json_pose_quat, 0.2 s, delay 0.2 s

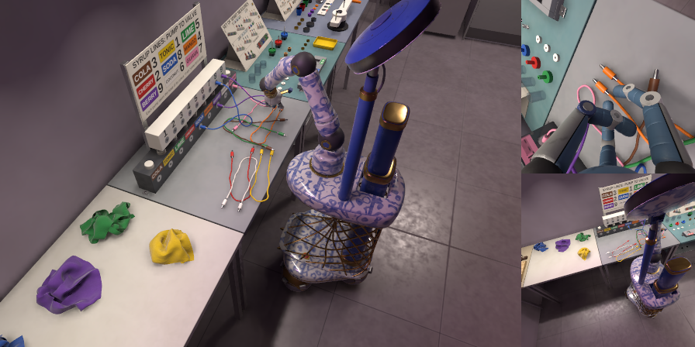R 419 -296 923, 0 -55 -84, -4 84 -55, 26, tips 0 28 102, 15 9 146, -15 8 146. Base. Camera -143 1226 2169, 27 -62 -74, -92 -39 -1
{"arm": {"position": [0.419, -0.296, 0.923], "rotation": [0.004, 0.019, -0.958, 0.286], "gripper": 0.026, "thumb": [0.000, 0.028, 0.102], "index": [0.015, 0.009, 0.146], "middle": [-0.015, 0.008, 0.146]}, "base": [0.000, 0.000, 0.000]}

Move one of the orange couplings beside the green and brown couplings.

{"arm": {"position": [0.430, -0.301, 0.888], "rotation": [0.005, 0.008, -0.959, 0.282], "gripper": 0.025, "index": [0.015, 0.008, 0.146], "middle": [-0.015, 0.009, 0.147]}}
